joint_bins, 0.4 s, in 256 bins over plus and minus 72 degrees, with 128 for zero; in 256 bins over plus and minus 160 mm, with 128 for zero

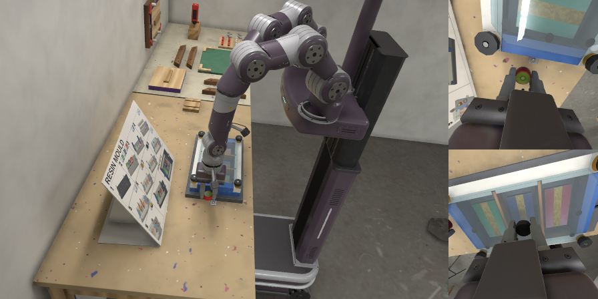R joints -47 54 31 70 -1 25 48, 361 126 88, 0 -1 -100, 0 -100 1, 29. L joints 21 44 46 81 2 8 -113, 382 314 61, 1 0 -100, -100 0 -1, 30. Torso joints 868. Base. Camera 376 1143 922, -3 -78 -62, -99 -5 11

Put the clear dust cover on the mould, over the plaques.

128 130 128 126 128 128 128 51 128 128 128 128 128 128 128 1 128 128 128 128
